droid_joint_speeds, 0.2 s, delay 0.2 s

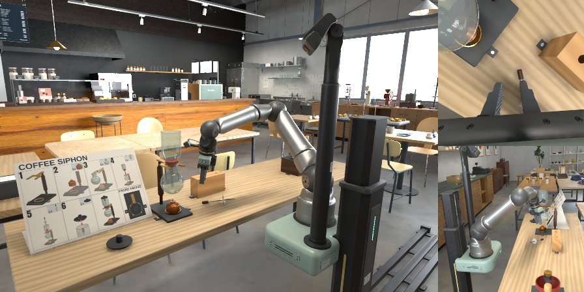R joints 22 51 93 114 -65 76 47, 411 282 132, 21 1 -98, 69 -71 14, 27. Torso joints 377. Base. Camera -537 963 525, 76 -62 -21, -63 -78 1

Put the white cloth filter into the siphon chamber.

[-0.21, 0.34, -0.34, -0.35, 0.11, 0.29, -0.51, 0.75, 0.002, 0.000, 0.000, 0.00]
